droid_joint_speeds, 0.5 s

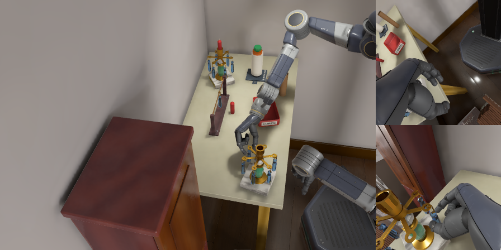R joints 37 84 -121 84 55 1 95, 565 -21 125, -6 76 -64, 100 7 0, 9, tips 15 30 124, 15 64 126, 7 43 74, -10 40 66, -21 39 59. L joints 52 70 -84 98 93 -89 -67, 404 169 142, 8 19 -98, 37 91 21, 40, tips 15 -19 124, 23 -74 125, 6 -74 125, -10 -40 66, -21 -39 60. Torso joints 585. Base. Camera 724 829 1215, 5 -68 -73, -99 5 -11

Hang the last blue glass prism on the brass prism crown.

[0.55, -0.46, 0.48, 0.29, -0.36, -0.64, -0.14, 0.91, 0.000, 0.000, 0.000, 0.000, 0.000, 0.000, 0.000, 0.000, 0.000, 0.000, 0.000, 0.000, 0.000, 0.000, 0.000, 0.00, 0.00, 0.00, 0.00, 0.00, 0.00, 0.00, 0.58, 0.000, 0.000, 0.000, 0.000, 0.000, 0.000, 0.000, 0.000, 0.000, 0.000, 0.000, 0.000, 0.000, 0.000, 0.000, 0.000, 0.000, 0.000, 0.000]
